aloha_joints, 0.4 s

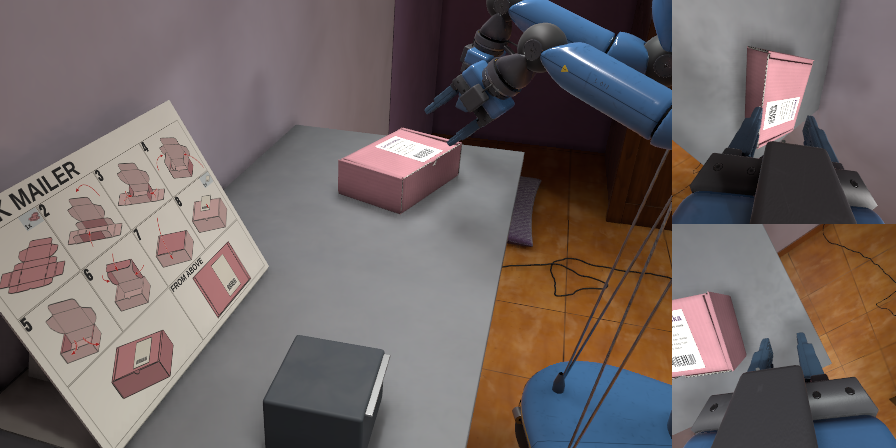R joints 22 -9 120 -3 -96 11, 399 -357 123, 21 -14 -97, -56 -83 0, 36. L joints -40 0 108 -5 -64 96, 480 -96 166, 59 -39 -71, 59 -40 71, 60. Torso joints 739. Base. Camera 629 1056 575, 3 -88 -47, -100 -4 1
[-0.693, 0.000, 1.888, -0.081, -1.110, 1.679, 0.63, 0.384, -0.149, 2.088, -0.052, -1.684, 0.201, 0.39, 0.739, 0.000, 0.000, 0.000]

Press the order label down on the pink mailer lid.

done
